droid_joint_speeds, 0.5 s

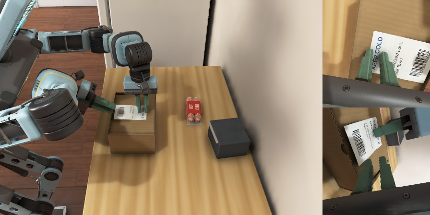R joints 147 12 -105 134 48 -102 35, 467 -31 943, 88 -3 -47, 47 -2 88, 13. L joints 122 11 -71 77 86 -97 -28, 575 -1 908, 3 -17 -99, -100 5 -4, 14. Torso joints 297. Base. Camera 602 -808 1623, 4 75 -66, 100 -4 0

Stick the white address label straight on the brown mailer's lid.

[0.09, 0.68, -0.12, 0.01, -0.20, 0.45, -0.49, 0.88, 0.03, 0.02, 0.03, 0.08, 0.03, -0.05, 0.07, 0.87, 0.000, 0.000, 0.000, 0.000]
